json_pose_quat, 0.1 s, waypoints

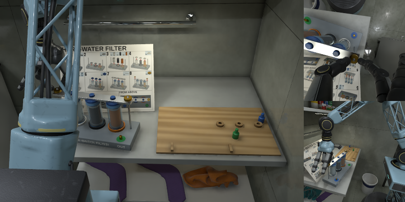R 644 201 207, -1 0 -100, -7 100 0, 19, tips 0 -23 176, 30 124 157, 0 20 178, -30 125 157. Base. Camera -258 -244 780, 81 7 -58, 6 -100 -3
{"arm": {"position": [0.644, 0.201, 0.207], "rotation": [0.003, 0.036, -0.999, 0.001], "gripper": 0.019, "thumb": [0.000, -0.023, 0.176], "index": [0.030, 0.124, 0.157], "middle": [0.000, 0.020, 0.178], "ring": [-0.030, 0.125, 0.157]}, "base": [0.000, 0.000, 0.000]}

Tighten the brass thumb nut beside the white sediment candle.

{"arm": {"position": [0.644, 0.202, 0.207], "rotation": [0.003, 0.008, -1.000, 0.001], "gripper": 0.000, "thumb": [0.000, -0.018, 0.175], "index": [0.030, 0.120, 0.161], "middle": [0.000, 0.011, 0.176], "ring": [-0.030, 0.120, 0.161]}}
